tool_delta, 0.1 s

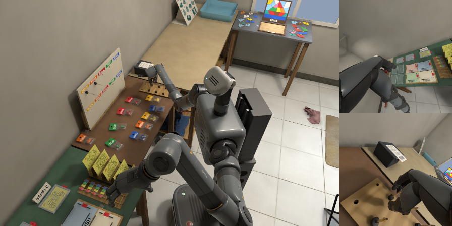R -122 1272 1581, 1 100 6, 9 -6 99, 31, tips 17 22 123, 26 70 124, 6 69 124, -15 69 121. L -110 743 379, 0 100 0, 99 0 15, 96, tips 17 13 122, 29 -106 123, 6 -107 125, -18 -107 121. Base. Camera 2098, 1 71 70, 100 -1 0

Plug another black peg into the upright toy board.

R500499510500500500494t500503500i500496500m500495500r500495500 L500500500 B500500500
